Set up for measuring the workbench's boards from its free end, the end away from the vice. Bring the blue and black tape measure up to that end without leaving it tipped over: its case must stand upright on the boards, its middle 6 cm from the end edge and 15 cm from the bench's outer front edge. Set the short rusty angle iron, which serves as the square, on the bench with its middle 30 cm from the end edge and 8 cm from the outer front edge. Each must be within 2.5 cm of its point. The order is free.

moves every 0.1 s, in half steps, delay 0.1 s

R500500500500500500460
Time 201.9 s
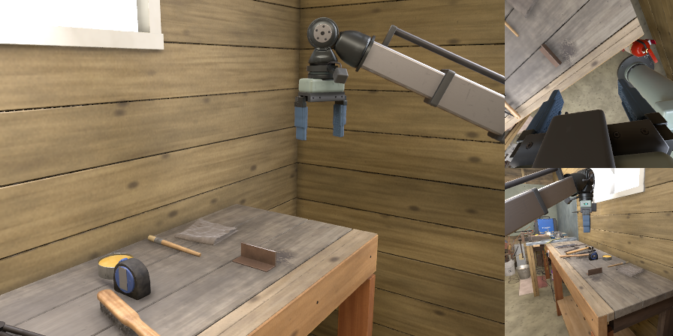C512 R536538519500600500588500548094e558492514

R494508499500498500460
R482520496500496500460
R466540491500492500460
R449558487500488500460
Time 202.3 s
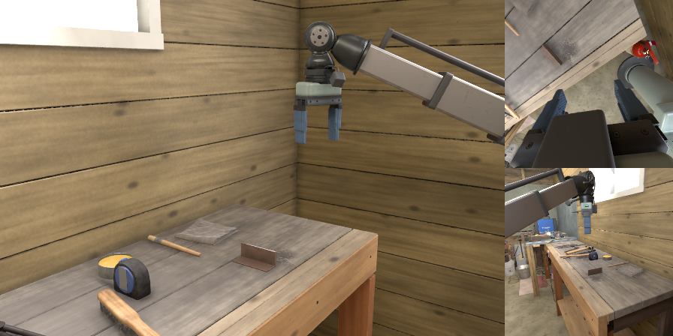C512 R532543518500600500587500550073e555495514

R437574485500482500500
R433578482500480500500
R432582481500478500500
R433584482500478500500
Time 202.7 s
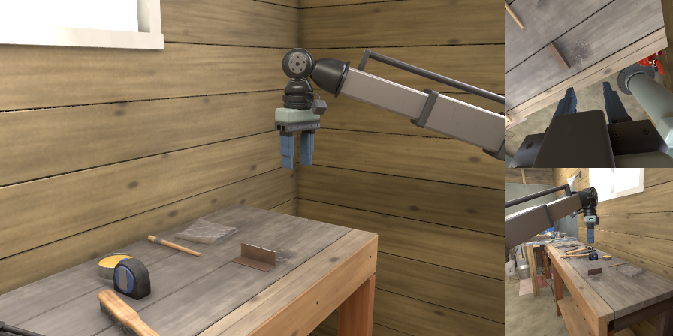C512 R519559514500600500579500562042e542509510

R437584485499480502500
R438586486499480502500
R445590487500478500500
R451590488500478500500
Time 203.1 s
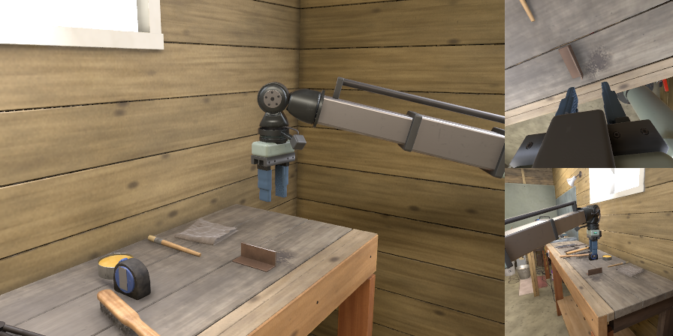C512 R506577510500600500568500573042e530525508

R460586489500480500500
R472574492499484502500
R484558495499490502500
R494544499
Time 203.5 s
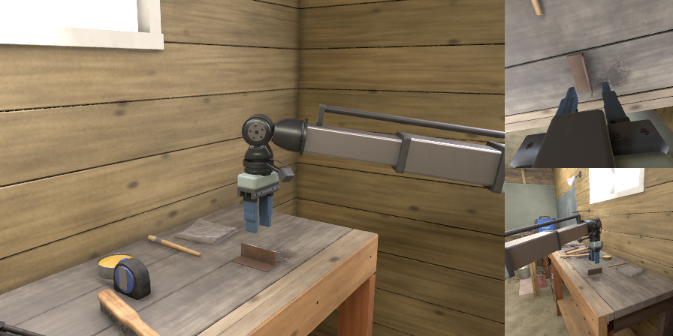C512 R500593509500600500559500580042e524539506

R498524499502498501500
hold
hold
hold
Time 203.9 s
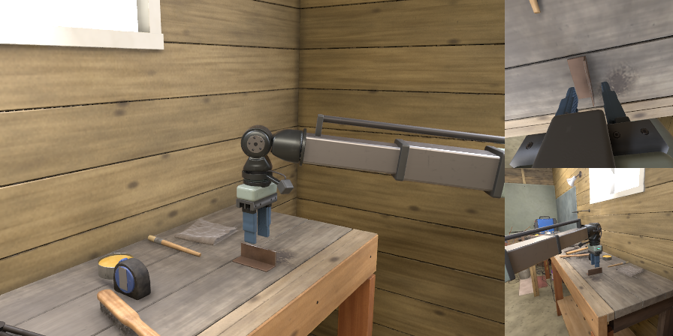C512 R500596509500600500559500581042e524542506

hold
R501514498
R503528499
R503536499500502500500
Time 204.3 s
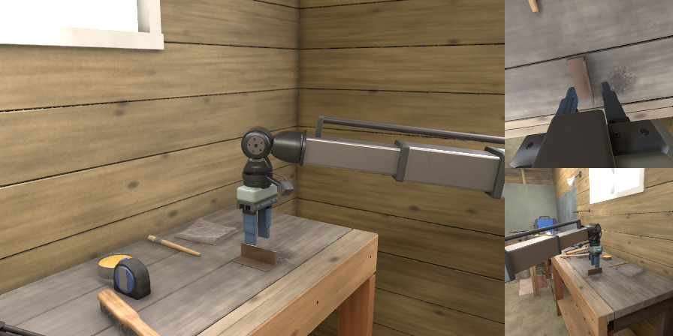C512 R500599508500600500559500581042e525544506

R503536499
R503532499
R503524499
hold
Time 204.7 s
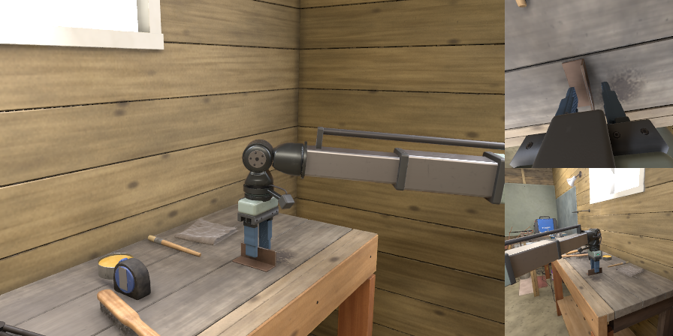C512 R500605508500600500559500580042e525550506

hold
R498500499
hold
hold
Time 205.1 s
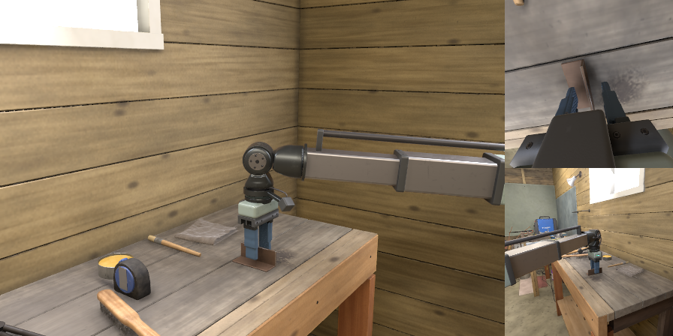C512 R500606508500600500559500580042e525550506

hold
R500500500500500500460
R500500500500500500460
R500500500500500500460
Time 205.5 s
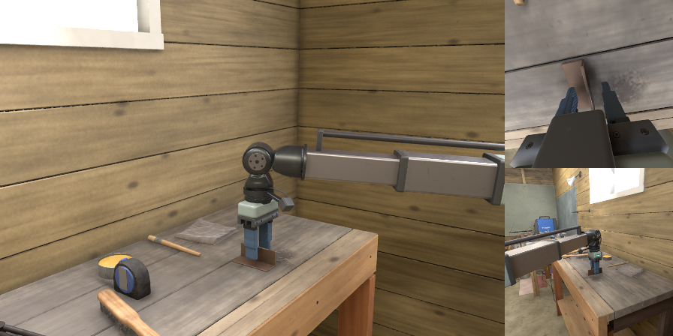C512 R500606508500600500559500580042e525550506

hold
R500500500500500500460
hold
hold
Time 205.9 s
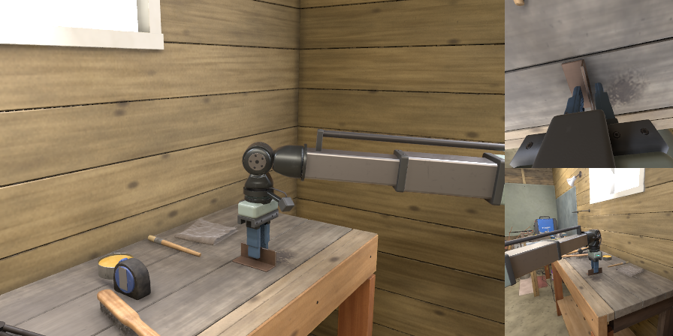C512 R500606508500600500559500580014e525550506

hold
hold
hold
R502492501
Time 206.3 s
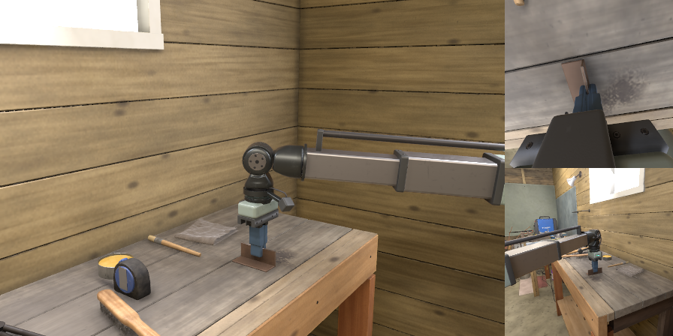C512 R500606508500600500559500580003e525550506

R502476501
R510456499
R524440499
R549444500
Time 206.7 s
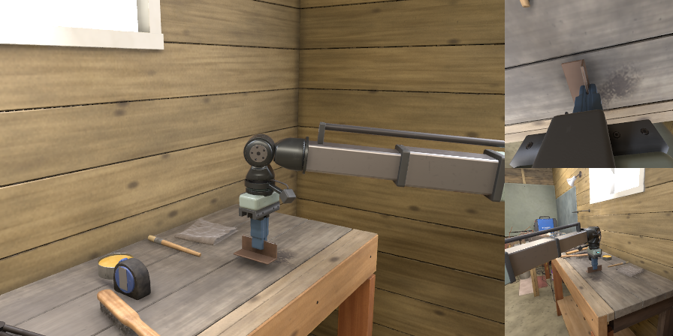C512 R503598508500600500559500580003e528543505

R575464500
R585488499
R580500500
R561502500498498499500
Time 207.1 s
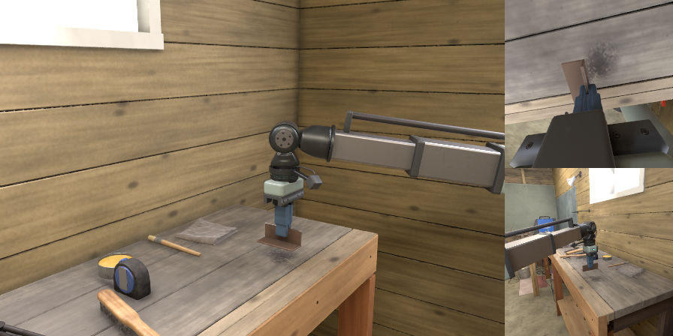C512 R519594508500600500559500581003e544540506

R542502500
R524502499500500500500
R510500499
hold
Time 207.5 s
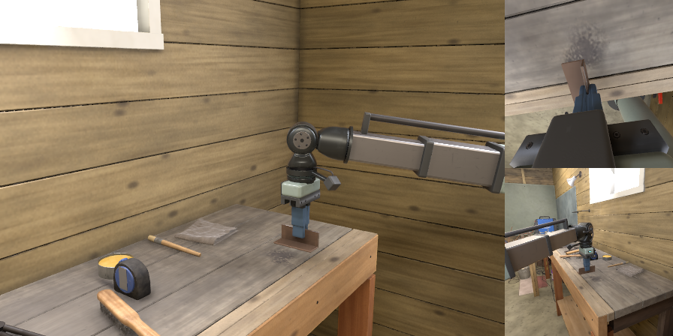C512 R525595508500600500559500581003e550541506

R499498502
hold
hold
R500512500
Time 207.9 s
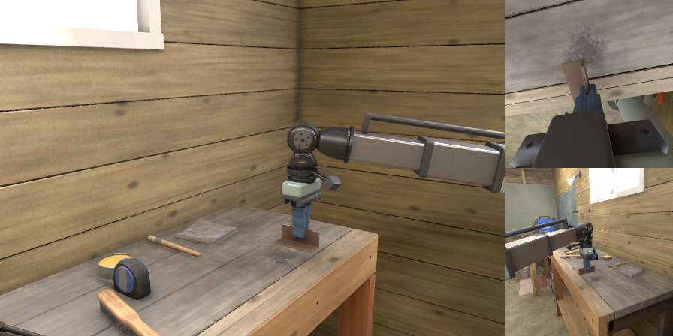C512 R525594509500600500559500581003e550540506

R500526500
R500534500
R500536500
R500530500
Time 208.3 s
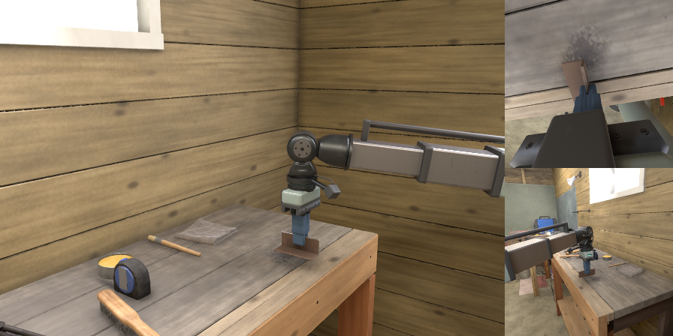C512 R525601509500600500559500581003e550546506

R500524500
R500520500
R500516500
hold
